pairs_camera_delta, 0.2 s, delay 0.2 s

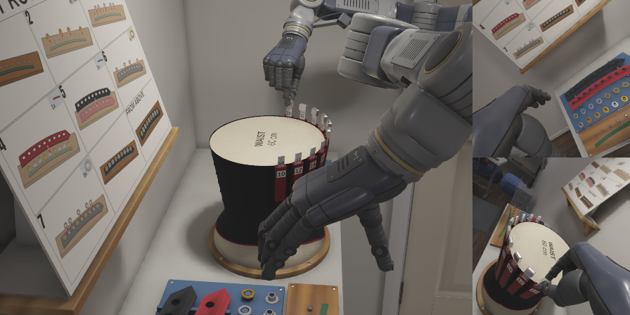R 115 -127 1194, -2 97 26, -48 22 -85, 0, tips 15 38 124, 16 54 126, 7 45 63, -10 43 56, -22 42 51. L 97 106 576, 5 89 46, 99 2 -15, 96, tips 15 12 123, 21 -106 124, 4 -106 125, -13 -107 122, -28 -104 102. Base. Camera 728, -5 -89 -46

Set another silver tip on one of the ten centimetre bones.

R: position x=+0 y=+9 z=+3 rotation rx=+0.0 ry=+0.1 rz=-0.1 thumb thumb_x=+4 thumb_y=+22 thumb_z=-9 index index_x=+4 index_y=-23 index_z=-10 middle middle_x=+0 middle_y=+1 middle_z=-1 ring ring_x=+0 ring_y=+1 ring_z=-1 little little_x=+0 little_y=+0 little_z=+0 | L: position x=+0 y=+0 z=+0 rotation rx=+0.1 ry=+0.0 rz=+0.0
